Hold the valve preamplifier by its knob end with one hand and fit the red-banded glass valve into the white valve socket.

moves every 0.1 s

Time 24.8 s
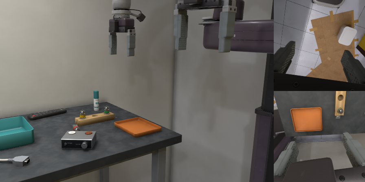C512 R483524503501600500432501573094e518410484 L530513389500600500568500427094e578404389

R501499500 L501499500
R501500500 L501501500
R501504500e500506500 L501505500e500506500
R501510499e500512500 L501510499e500512500
R502516499e500517500 L502515499e501517500
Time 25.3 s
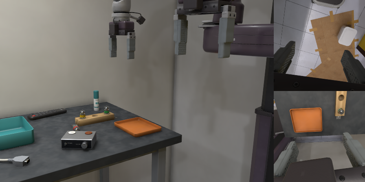C512 R483527503501600500432501573094e518412484 L530515389500600500568500427094e578407389

R502520500e499521501 L501520500e499520500
R501524500e497524502 L501525500e497523500
R500523500e498523501 L501524500e497523500
R501522500e499523501 L501523499e499522500
R502521500e500522500 L502521499e500522500
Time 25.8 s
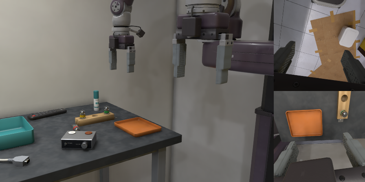C512 R483541503501600500432501573094e517424484 L530529389500600500568500427094e577419389

R502520499e500522500 L502520500e500522500
R501520499e499522500 L502520500e500521501
R501521500e499522501 L501521500e499521500
R501520500e500521501 L501520500e500521500
R501519500e500521500 L501520500e500521500
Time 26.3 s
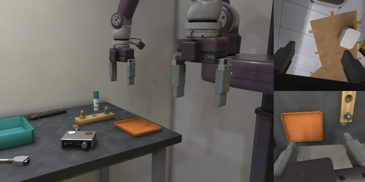C512 R483551503501600500432501573094e517436484 L530539389500600500568500427094e577430389

R502519499e500521500 L501520499e500521500
R501520499e499521500 L501520499e500521500
R501520500e499521500 L501520500e500521500
R501519500e500521500 L501519500e501520501
R501519500e501521500 L501519500e501521500
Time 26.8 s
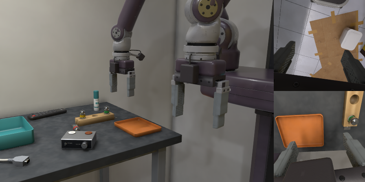C512 R483562503501600500432501573094e517447484 L530550389500600500568500427094e577441389

R501521500e500522500 L502521500e500522500
R501521500e500522501 L502522500e499522500
R501519500e500520500 L501520500e500521500
R501515499e502518499 L501516499e502519500
R501510499e503514498 L501510499e503515500
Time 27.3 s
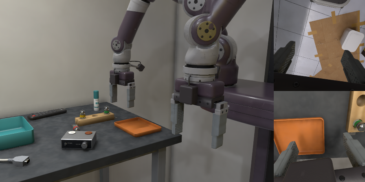C512 R483574503501600500432501573094e517458484 L530562389500600500568500427094e577453389

R501504500 L501504500
L501501500
hold
hold
hold
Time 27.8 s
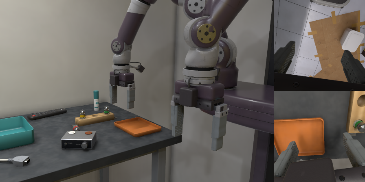C512 R483574503501600500432501573094e518459484 L530563389500600500568500427094e578454389

R497500498500496500496
R491501496500490500483
R481503493500483500500
R473505491500476501487
R469506489500472501500
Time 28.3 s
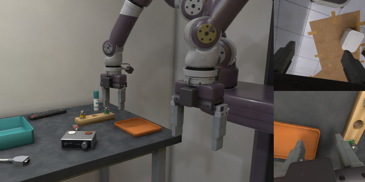C512 R473576500501600500414501551064e513463482 L530563389500600500568500427094e578454389

R467506488500471501488
R465505488500471501500
R465505488500470501492
R465506488500470501500
R464506488500470501500
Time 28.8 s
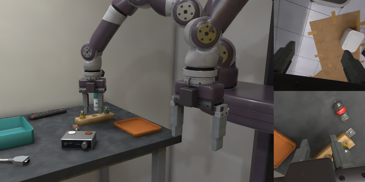C512 R454580493501600500400501498044e502471479 L530563389500600500568500427094e578454389

R465506487500471501500
R467505488500472501500
R474504491500478502500
R483502494500486502497
R492500497500493501497
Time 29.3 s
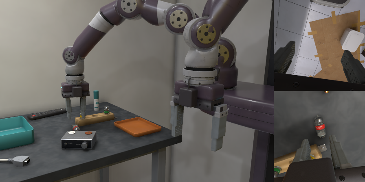C512 R440582489500600500408500460041e494481476 L530563389500600500568500427094e578454389

hold
R501499500
hold
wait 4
R502498500
hold
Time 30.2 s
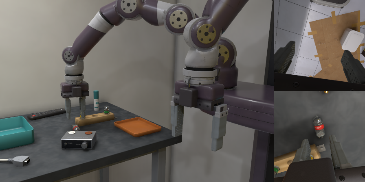C512 R440582489500600500409500459041e494481476 L530563389500600500568500427094e578454389

R502498500
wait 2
R501505500
R500512500500501500496
R499518500
R499521500
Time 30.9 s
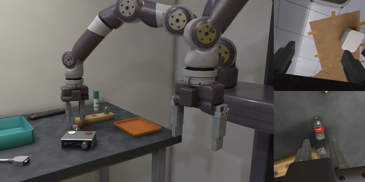C512 R440587489500600500408501460037e492485476 L530563389500600500568500427094e578454389

R499519500499500501500
R501514500
R502509500
R501505500
hold
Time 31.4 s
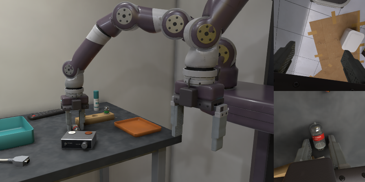C512 R440594489500600499408500460037e490490477 L530563389500600500568500427094e578454389

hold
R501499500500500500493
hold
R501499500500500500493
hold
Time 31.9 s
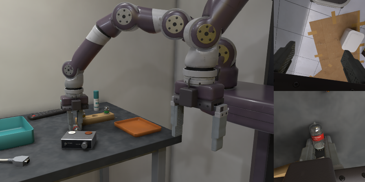C512 R439595489500600499408500460023e490490477 L530563389500600500568500427094e578454389

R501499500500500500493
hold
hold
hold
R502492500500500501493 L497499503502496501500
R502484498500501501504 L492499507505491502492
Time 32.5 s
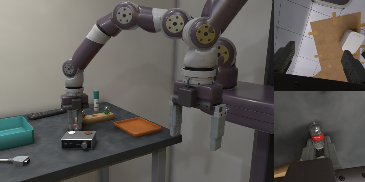C512 R439593489499600499408499460021e490489477 L528563390499600502571502430094e578455389

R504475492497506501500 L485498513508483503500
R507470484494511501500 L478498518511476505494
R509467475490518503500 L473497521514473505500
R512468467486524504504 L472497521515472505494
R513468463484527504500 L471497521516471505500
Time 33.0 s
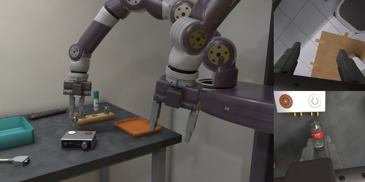C512 R443579479493599488401491485021e498475474 L517562399488597519592518465074e574457388

R513468463484527504500 L471497522517471504493
R512468464484527505504 L470496522518472502500
R511470466485526505500 L470496522519472501494
R509475472487521504500 L471495522520473500500
R507481480490515502500 L471495521521474499494
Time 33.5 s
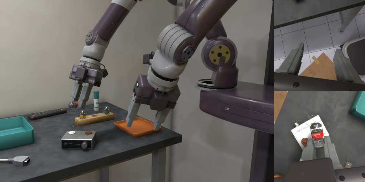C512 R448564460474592470407485534021e511461469 L500560410471588538595521522061e568463388

R504489489494509501500 L471495521522475498500
L470495522523475497495
L471495522524476495500
L471494521524478494496
L471494520525479494500
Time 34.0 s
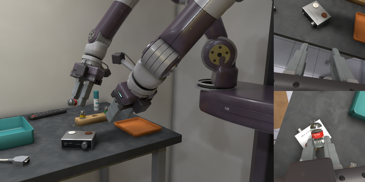C512 R449562458471590468410487542021e513459468 L482558423456569557573491568046e561471389

L472494520526480493500
L472494520527481492500
L472494521527482492496
L472494521528484491500
L472494520528486490500
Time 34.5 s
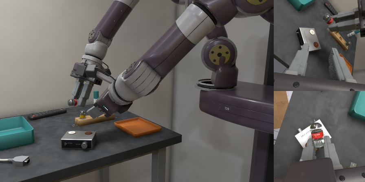C512 R449562458471590468410487542021e513459468 L468556432446549568546450573042e553484391

L472494519529487489500
L473493519529488489500
L476494517526489490500
L480495514523491491500
L486496510517493494500
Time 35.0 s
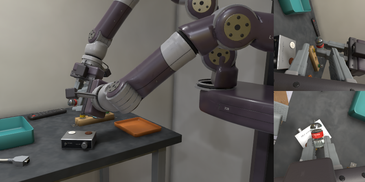C512 R449562458471590468410487542021e513459468 L453554442438524575518412543042e547500394

L492496506511495497500
L497497503
hold
hold
L502499500500500500500
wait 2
R503498499498499501500
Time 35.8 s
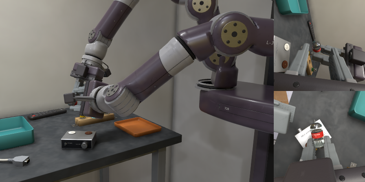C512 R449562458471590467410487542021e513459468 L452553444436520574515409538042e547504395

R503498498495498502500
R504498496490497503500
R504497495487497504500
R504497496489497504500
R503498497492498503500
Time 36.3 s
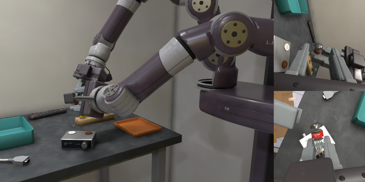C512 R450561456469583453409489540021e513461472 L452553444436520574515409538042e547504395

R502498499496499502500
hold
hold
R502499500
L501499501500500500496
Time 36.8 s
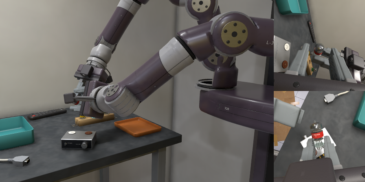C512 R451561455468580449409489540021e513462473 L452553444436520574515409538039e547504395

L497499505499500501500
L493500509499500502500
L492501510
L492501510
L493501509
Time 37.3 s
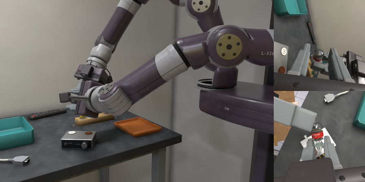C512 R450561456468580449409489540021e513462473 L448554448436520574516409539038e546510398

L495500507
L498500505
L499500503
hold
L502499500500499500500
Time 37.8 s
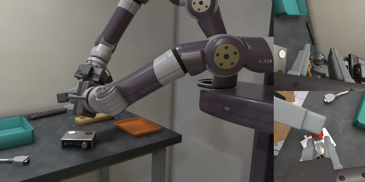C512 R451561456468580449409489540021e513462473 L445555450436520574516409539038e545515399

L502498500
hold
L502499500500500500493
hold
hold
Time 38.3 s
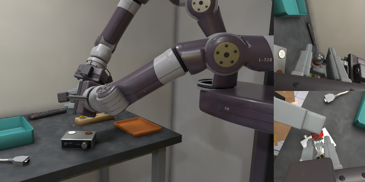C512 R451561455468580449409489540021e513462473 L445555450436520574516409539031e545514399

L502499499500500501493
hold
L502499500500500500493
hold
L501499500500500500493
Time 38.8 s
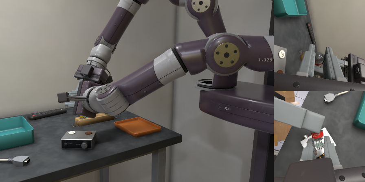C512 R451561456468580449409489540021e513462473 L445555450436520574517409539021e545514399

hold
L502499500
hold
hold
hold
R501499500499500500519
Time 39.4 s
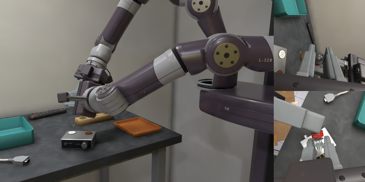C512 R451561456468580449409489540021e513462473 L445555450436520574517409539021e545514399

hold
hold
hold
R502497500
R503494502
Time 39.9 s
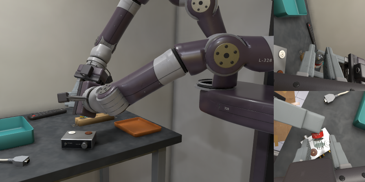C512 R451560456468579448409489540040e513462473 L445555450436520574516409539021e545514399

R505490505
R509483510501500500500
R513480513502502499521 L502498500499500501500
R519489509505509496500 L502499499495501503500
R525501503509516493540 L501502498490503506500
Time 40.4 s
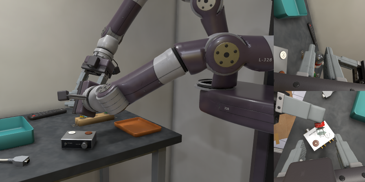C512 R457555460466583456413490548076e520456473 L445555450436522574520412543021e545514399

R529510498512521490522 L501504496482505510500
R531513496513523489512 L500505496476507514500
R532514496513524488500 L500505496474508516500
R532514497513523489500 L500506496473508516500
R527512497511519491500 L499505495473508516500
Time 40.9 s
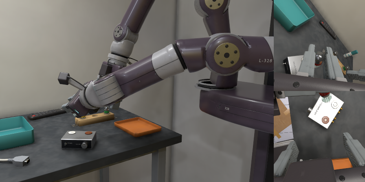C512 R473562459473596490437490577094e527449463 L444559448438538569547447571021e545514399

R521508497509514493500 L499505495474508516500
R512504498505508496500 L500506495474508515500
R505501499 L500505495474507515500
L500503496479506513500
L501501498485504509500
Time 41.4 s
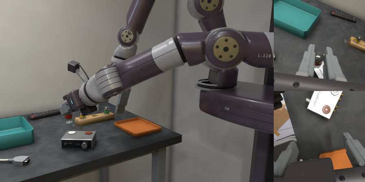C512 R477563459477597498445488582094e526447460 L443561446435549558565496576021e546511401

L501501498492502504500
hold
hold
hold
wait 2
L503498500
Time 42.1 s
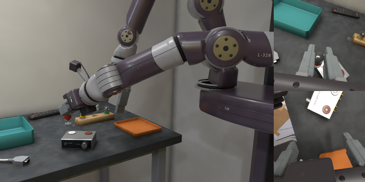C512 R477563459477597498445488582094e526447460 L443562445435550557566500576021e546511402

L504498500
L504498500
hold
hold
hold
R500500500500501501500
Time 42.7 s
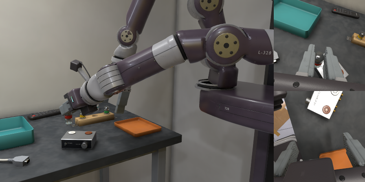C512 R476563459476597498445488582094e526447460 L443562445435550557566500576021e546509402

R496504499500504503500
R490509498499507507500
R483514496497511512500
R480518495496515515500
R479519495494517518500
